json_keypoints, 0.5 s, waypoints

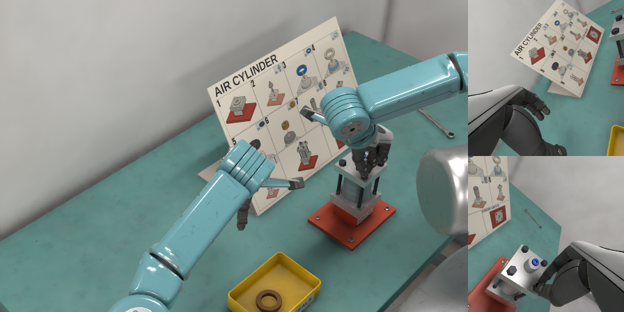R 481 -82 173, 0 0 -100, 8 -100 0, 0, tips 13 41 122, 17 53 123, 7 45 64. L 525 189 172, 0 0 -100, -96 28 0, 57, tips 15 -10 124, 21 -83 126, 4 -83 125. Base. Camera -159 616 1005, 64 -40 -66, -52 -85 0
{"right": {"points": [480.3, -82.1, 293.4, 479.8, -72.5, 173.3, 481.5, -92.4, 173.4], "thumb": [13.1, 40.8, 122.5], "index": [16.9, 52.6, 123.3], "middle": [6.7, 44.7, 63.6]}, "left": {"points": [524.7, 189.2, 292.3, 487.9, 200.3, 172.2, 562.2, 178.5, 172.3], "thumb": [15.2, -10.3, 124.4], "index": [21.5, -82.8, 125.5], "middle": [4.1, -82.8, 125.2]}, "base": [0.0, 0.0, 0.000]}

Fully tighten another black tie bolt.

{"right": {"points": [485.1, -83.5, 309.4, 474.3, -72.8, 189.4, 495.9, -92.9, 189.3], "thumb": [15.0, 29.4, 124.6], "index": [14.8, 63.6, 125.3], "middle": [6.7, 43.7, 72.7]}, "left": {"points": [526.9, 189.1, 291.3, 488.9, 199.7, 171.4, 563.9, 178.1, 171.2], "thumb": [15.3, -10.2, 124.4], "index": [21.4, -83.0, 125.5], "middle": [4.1, -82.9, 125.2]}, "base": [0.5, -0.4, 0.001]}
